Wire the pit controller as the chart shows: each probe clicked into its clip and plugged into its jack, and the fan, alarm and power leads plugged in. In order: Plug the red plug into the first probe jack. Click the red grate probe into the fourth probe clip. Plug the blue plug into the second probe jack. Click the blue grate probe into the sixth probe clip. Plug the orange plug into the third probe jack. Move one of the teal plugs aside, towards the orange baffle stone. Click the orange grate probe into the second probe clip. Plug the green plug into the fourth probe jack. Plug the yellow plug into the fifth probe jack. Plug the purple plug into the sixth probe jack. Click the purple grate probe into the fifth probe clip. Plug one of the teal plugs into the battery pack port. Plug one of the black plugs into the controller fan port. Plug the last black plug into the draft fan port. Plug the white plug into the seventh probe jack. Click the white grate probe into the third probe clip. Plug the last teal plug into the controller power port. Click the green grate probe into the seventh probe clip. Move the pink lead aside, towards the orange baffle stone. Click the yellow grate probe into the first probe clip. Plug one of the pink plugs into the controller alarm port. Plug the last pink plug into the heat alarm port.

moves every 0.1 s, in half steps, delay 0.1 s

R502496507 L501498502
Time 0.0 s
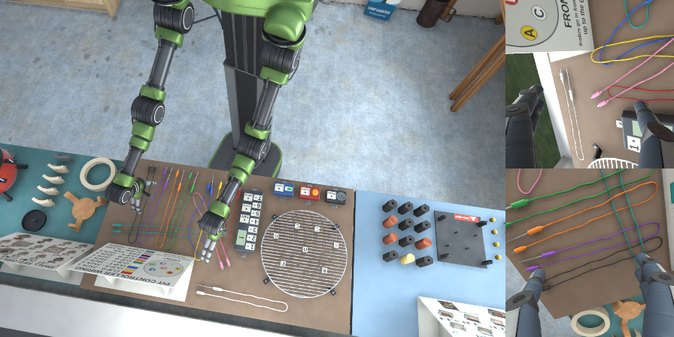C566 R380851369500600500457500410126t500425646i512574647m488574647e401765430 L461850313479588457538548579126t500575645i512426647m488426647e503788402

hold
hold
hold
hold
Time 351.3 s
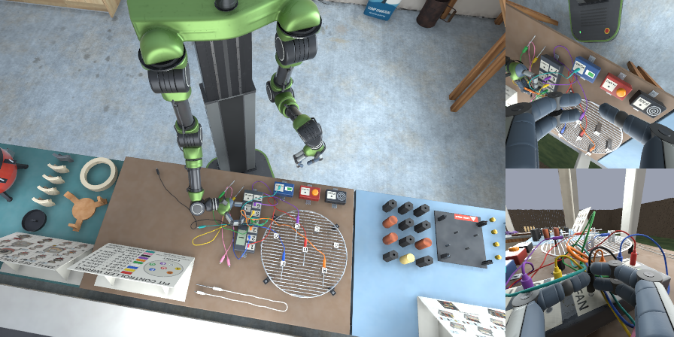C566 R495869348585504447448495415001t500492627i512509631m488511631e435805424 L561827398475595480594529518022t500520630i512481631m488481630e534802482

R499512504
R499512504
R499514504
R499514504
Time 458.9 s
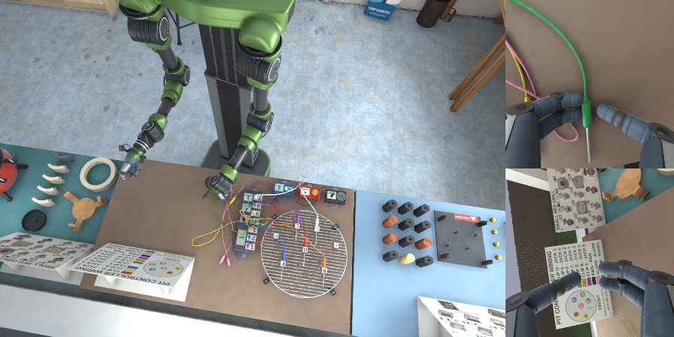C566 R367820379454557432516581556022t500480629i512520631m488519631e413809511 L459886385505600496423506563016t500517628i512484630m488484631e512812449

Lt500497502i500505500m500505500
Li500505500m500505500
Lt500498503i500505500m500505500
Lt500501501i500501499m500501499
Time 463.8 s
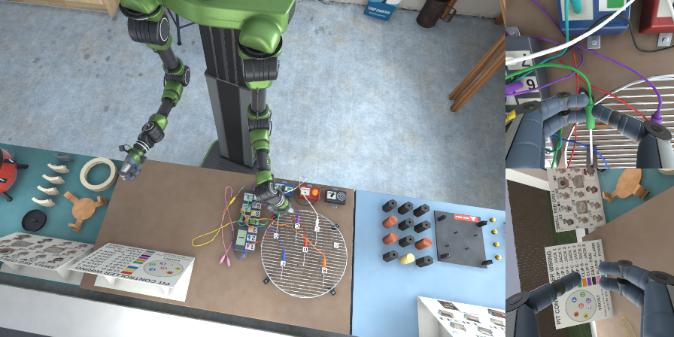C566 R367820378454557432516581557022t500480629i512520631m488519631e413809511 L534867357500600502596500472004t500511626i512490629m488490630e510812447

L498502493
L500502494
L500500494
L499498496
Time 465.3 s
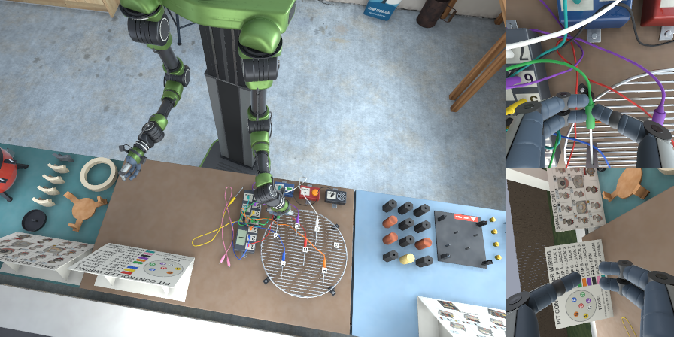C566 R367820378454557432516581557022t500480629i512520631m488519631e413809511 L534868355500600502596500472004t500511626i512490629m488490630e510812445

L498498491
L499498489
L497498489
L497498487
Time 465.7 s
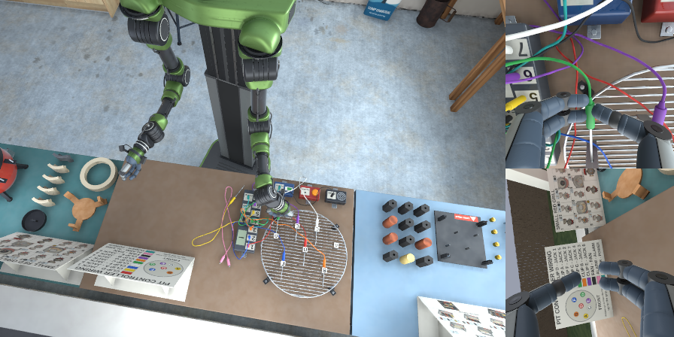C566 R367820378454557432516581557022t500480629i512520631m488519631e413809511 L533868353500600502596500472004t500511626i512490629m488490630e510812443

L497496487
L497496487
L499498487
L499498487
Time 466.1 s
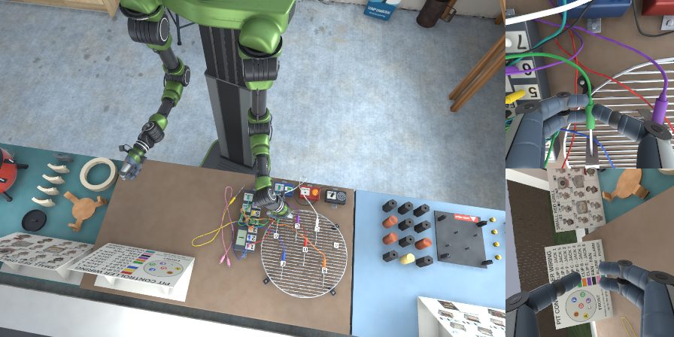C566 R367820378454557432516581557022t500480629i512520631m488519631e413809511 L533867351500600502596500472004t500511626i512490629m488490630e510812441

L497498487
L497496487
L497498487
L499498487
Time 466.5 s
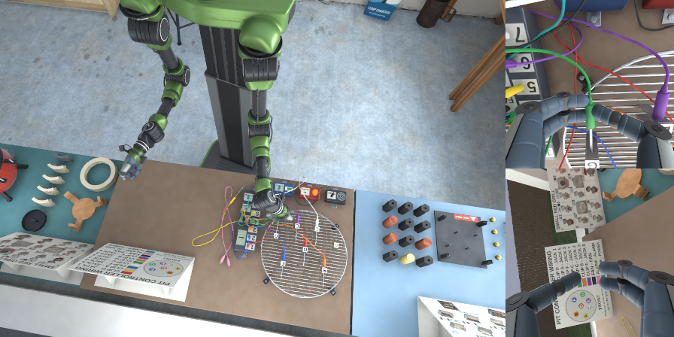C566 R367820378454557432516581557022t500480629i512520631m488519631e413809511 L533867348500600502596500472004t500511626i512490629m488490630e510812439

L498498485
L498498483
L498498483
L498498485
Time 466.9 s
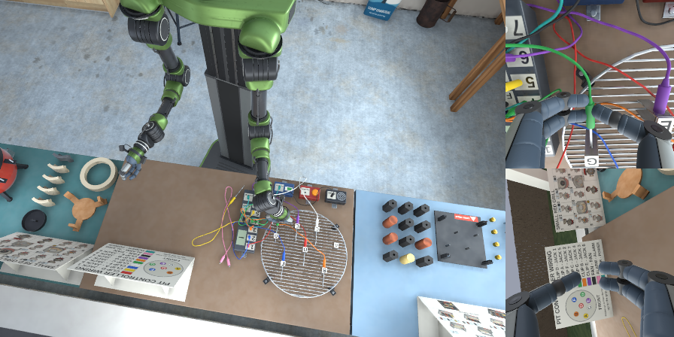C566 R367820379454557432516581557022t500480629i512520631m488519631e413809511 L532867346500600502596500472004t500511626i512490630m488490630e510812436

L496498483
L497496481
L497498479
L497498481
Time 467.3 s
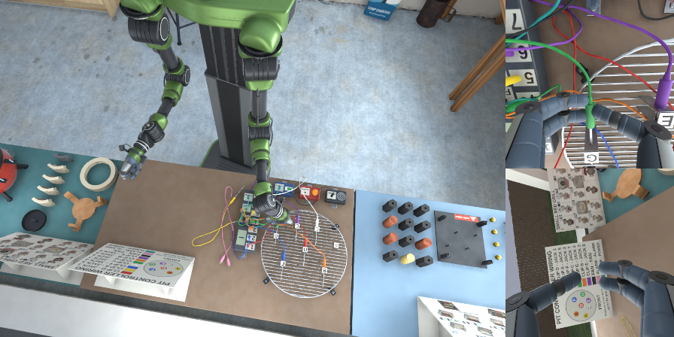C566 R367820379454557432516581556022t500480629i512520631m488519631e413809511 L532867344500600502596500472004t500511626i512490630m488490630e510811434

L496498483
L496498483
L496498483
L498498483
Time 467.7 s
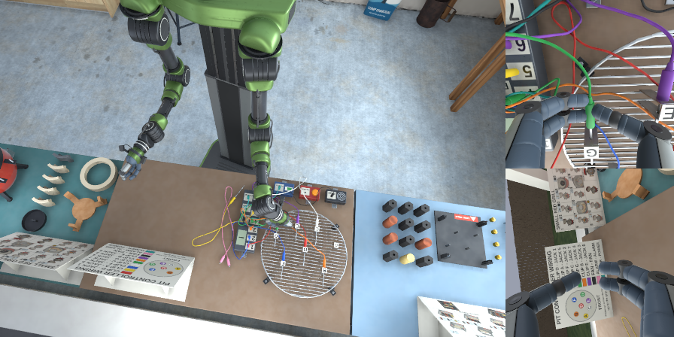C566 R367820378454557432516581557022t500480629i512520631m488519631e413809511 L532868342500600502596500472004t500511626i512490630m488490630e510811432

L498498483
L496498483
L496496483
L496496483
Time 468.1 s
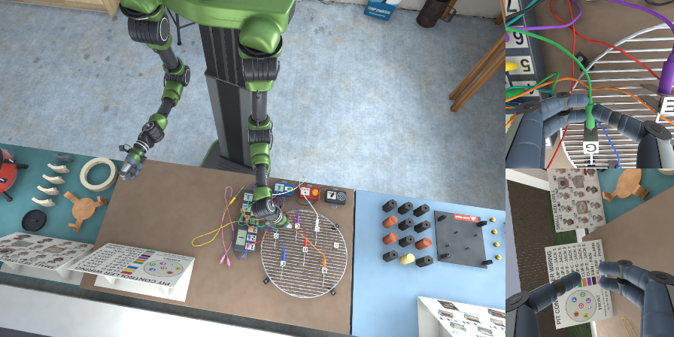C566 R367820379454557432516581557022t500480629i512520631m488519631e413809511 L531868339500600502596500472004t500511626i512490630m488490630e511811429

L496496483
L496496483
L498496483
L498496485
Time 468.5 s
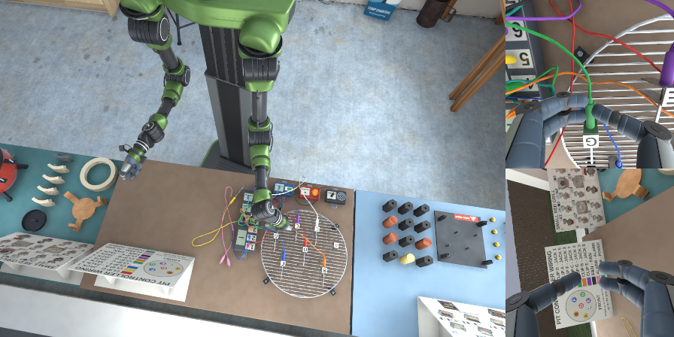C566 R367820379454557432516581557022t500480629i512520631m488519631e413809511 L531867337500600502596500472004t500511626i512490630m488490630e511810427

hold
hold
hold
hold
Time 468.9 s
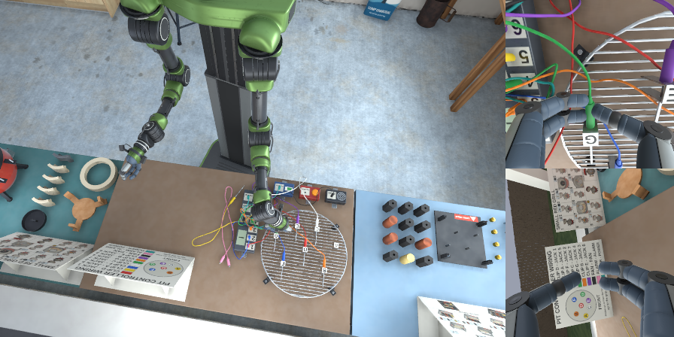C566 R367820379454557432516581557022t500480629i512520631m488519631e413809511 L531867336500600502596500472004t500511626i512490630m488490630e511810426

L499498496i500509495
L500500500t500495498i500505497m500505496
L500500502t500503502i500497500m500497499
Lt500509503i500491501m500491500
Lt500510503i500491501m500491500
Lt500509503i500492501m500492501
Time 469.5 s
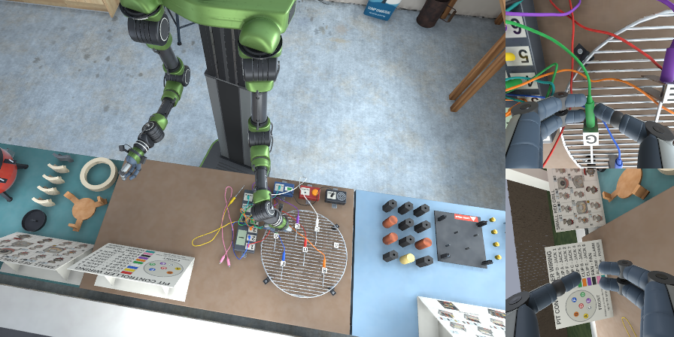C566 R367820378454557432516581557022t500480629i512520631m488519631e413809511 L531867336500600502596500472013t500516628i512485630m488486630e510810426

Lt500503501i500497500m500497500
Lm500499500
hold
hold
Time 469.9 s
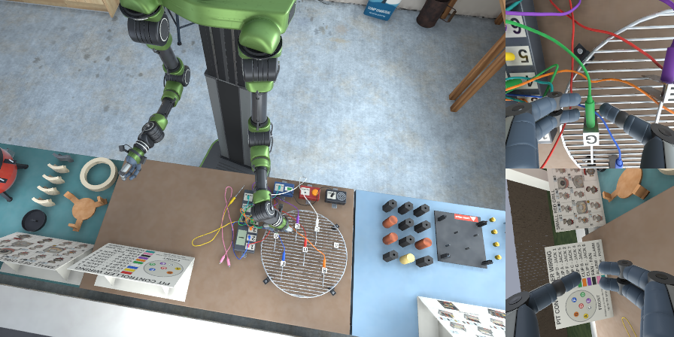C566 R367820378454557432516581557022t500480629i512520631m488519631e413809511 L531868336500600502596500472023t500521630i512481631m488481630e510810426

L501498502
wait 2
R518512501503498495500 L499472504
R541528500507496489500 L499442504498500501500
R570552499513494481500 L493404502482494514500
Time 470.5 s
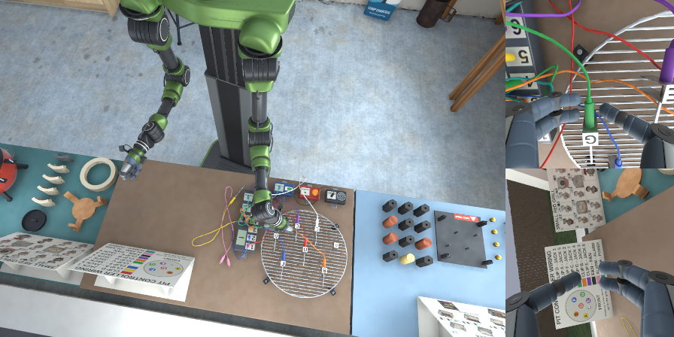C566 R368820378454557432517581557022t500480629i512520631m488519631e413809511 L531867336500600502596500472023t500521630i512481631m488481630e511810426

R594570497519494474500 L487384503463486530500
R610582497524492471500 L481380503449474553500
R618586497526490470500 L478390507445468570500
R618586497530490471500 L482412506453470569500
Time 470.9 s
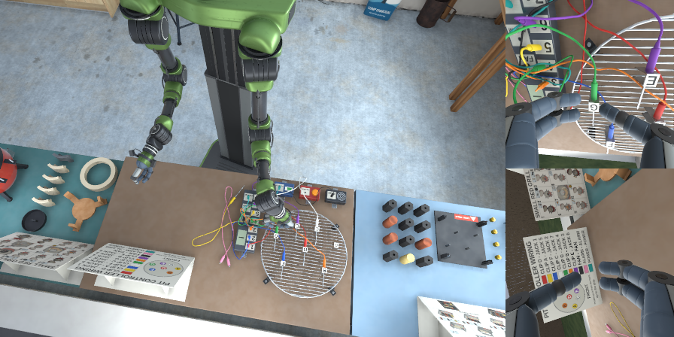C566 R381830378464568436524573564022t500480629i512520631m488519631e410809511 L529851336488598486597509478023t500521630i512481631m488481630e511811432

R610582497532490473500 L486436505465478555500
R591566499526492480500 L493462502481486534500
R566548500520494485500
R539526502 L498492501496498507500
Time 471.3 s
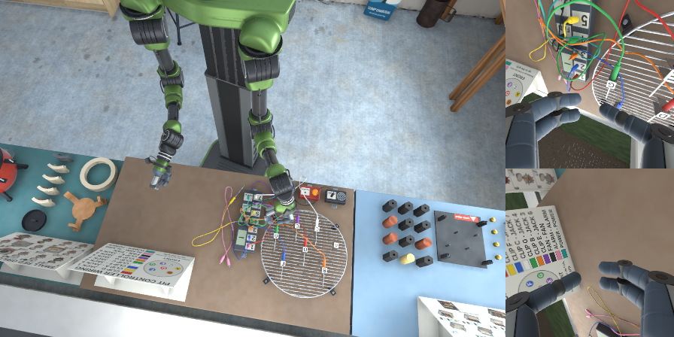C566 R399844377478582447530558576022t500480629i512520631m488519631e406810506 L526839336462584461592536486023t500521630i512481631m488481630e511812439

R518512503
hold
hold
hold
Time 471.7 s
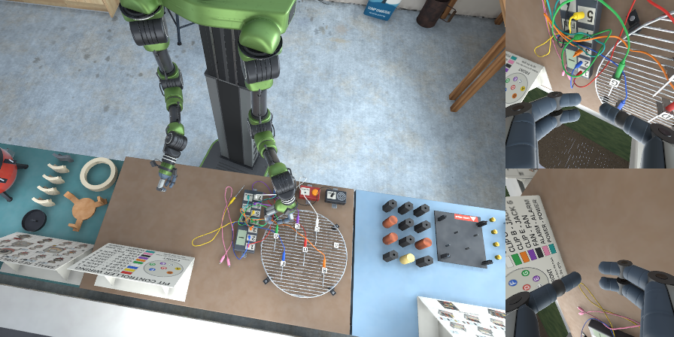C566 R404847378481585451531552579022t500480629i512520631m488519631e406811504 L525838335459582460591539486023t500521630i512481631m488481630e511812440

hold
hold
hold
R498498501 L500500500
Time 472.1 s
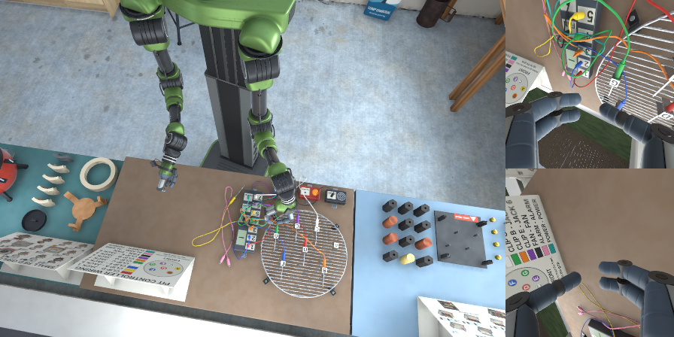C566 R404848377482585451531552580022t500480629i512520631m488519631e406811504 L525838335459582460591539486023t500521630i512481631m488481630e511812440

hold
hold
hold
B499500501
B495499510
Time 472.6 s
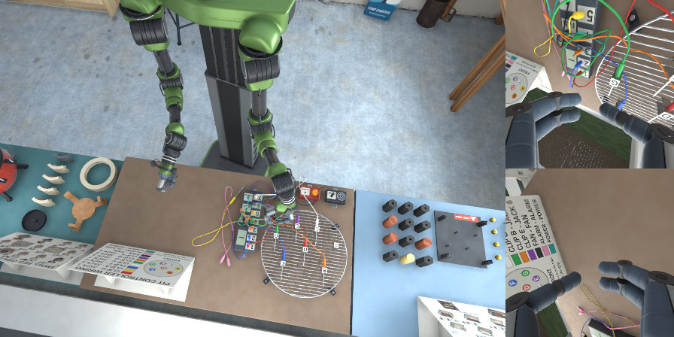C566 R404847377482585451531552580022t500480629i512520631m488519631e406811504 L525838335459582460591539486023t500521630i512481631m488481630e511812440

B486498527
B477496544
B470495555
B468495559
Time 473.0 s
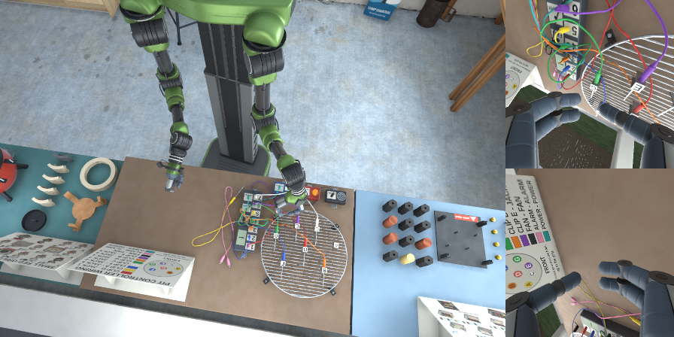C566 R416848378487585450523552582022t500480629i512520631m488519631e406811505 L541838348463582456592538495023t500521630i512481631m488481630e516812449

B470495557
B475496548
B483497533
B493499514
